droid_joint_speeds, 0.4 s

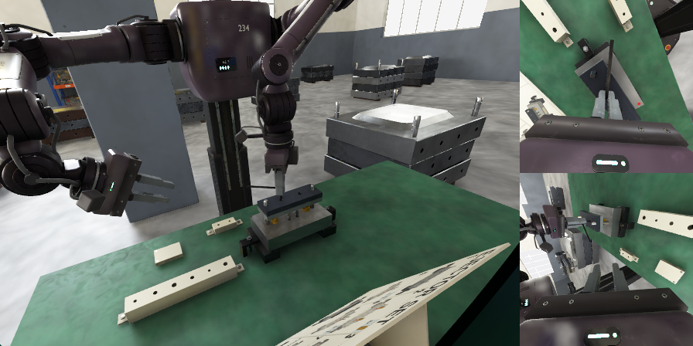R joints 85 70 -103 82 -76 55 86, 417 -300 233, -21 79 -57, 15 -55 -82, 22. L joints 109 -3 -128 92 -50 18 -124, 442 -35 165, 0 0 -100, -78 63 0, 4. Torso joints 850. Base. Camera 901 -290 481, -82 36 -45, 44 90 -7

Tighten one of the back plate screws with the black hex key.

[0.00, 0.00, 0.00, 0.00, 0.00, 0.00, 0.00, 0.80, -0.29, 0.17, 0.35, -0.09, -0.42, -0.23, 1.78, 1.00, 0.000, 0.000, 0.000, 0.000]
